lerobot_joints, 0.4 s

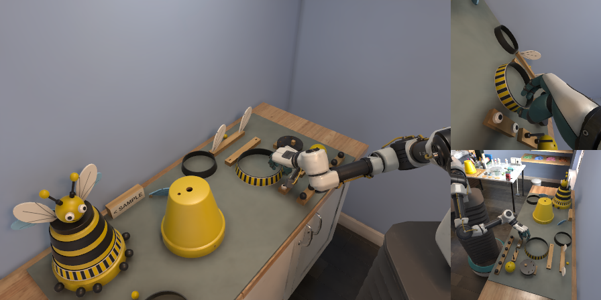R joints -22 48 114 -11 -77 63, 338 -525 89, -5 -41 -91, 74 -62 24, 27, tips 15 26 125, 23 68 125, 6 68 125, -10 40 67, -21 39 60. Torso joints 443. Base. Camera 523 390 928, 1 -77 -63, -100 -1 -1
{"j1.pos": -22.3, "j2.pos": 47.6, "j3.pos": 114.2, "j4.pos": -11.2, "j5.pos": -76.9, "j6.pos": 62.5, "grip.pos": 28, "thumb_x.pos": 15.3, "thumb_y.pos": 26.3, "thumb_z.pos": 124.5, "index_x.pos": 23.4, "index_y.pos": 67.8, "index_z.pos": 125.2, "middle_x.pos": 6.0, "middle_y.pos": 68.1, "middle_z.pos": 125.1, "ring_x.pos": -9.8, "ring_y.pos": 40.1, "ring_z.pos": 66.6, "little_x.pos": -21.5, "little_y.pos": 38.8, "little_z.pos": 60.1, "t1.pos": 442.8, "forward.pos": 0.0, "left.pos": 0.0, "turn_left.pos": 0.0}

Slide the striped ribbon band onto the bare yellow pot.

{"j1.pos": -22.0, "j2.pos": 44.9, "j3.pos": 108.3, "j4.pos": -14.1, "j5.pos": -71.2, "j6.pos": 63.3, "grip.pos": 28, "thumb_x.pos": 15.4, "thumb_y.pos": 25.8, "thumb_z.pos": 124.6, "index_x.pos": 23.4, "index_y.pos": 68.0, "index_z.pos": 126.0, "middle_x.pos": 6.0, "middle_y.pos": 68.3, "middle_z.pos": 125.0, "ring_x.pos": -9.9, "ring_y.pos": 40.1, "ring_z.pos": 66.7, "little_x.pos": -21.2, "little_y.pos": 38.9, "little_z.pos": 60.4, "t1.pos": 442.8, "forward.pos": 0.0, "left.pos": 0.0, "turn_left.pos": 0.0}
